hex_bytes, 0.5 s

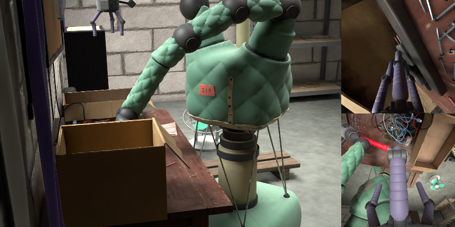R -235 222 1755, 0 100 0, -83 0 55, 102. L -185 598 1351, -8 46 -88, 2 89 46, 21. Camera 639, -1 29 96, 100 2 0

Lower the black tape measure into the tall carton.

8007FF8008008008000013D888C6F97FD7927D4C9B
